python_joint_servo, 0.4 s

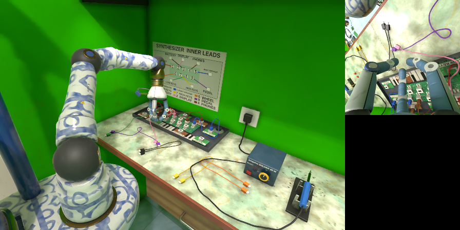R joints -65 55 -66 81 33 92 -37, 466 179 980, -27 -29 -92, 77 52 -38, 20, tips 0 -18 147, 16 9 146, -15 9 146. Torso joints 524. Base. Camera -34 -445 1427, 61 63 -47, 73 -68 3
arm.servo_j([-1.130, 0.964, -1.155, 1.405, 0.571, 1.597, -0.637])
arm.gripper.move(0.020)
arm.move_thumb(0.000, -0.018, 0.147)
arm.move_index(0.016, 0.009, 0.146)
arm.move_middle(-0.015, 0.009, 0.146)
torso.move(0.524)
base.move(0.000, 0.000, 0.000)

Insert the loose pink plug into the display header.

arm.servo_j([-1.022, 1.082, -1.059, 1.321, 0.514, 1.716, -0.744])
arm.move_thumb(0.000, -0.019, 0.147)
arm.move_middle(-0.016, 0.009, 0.147)
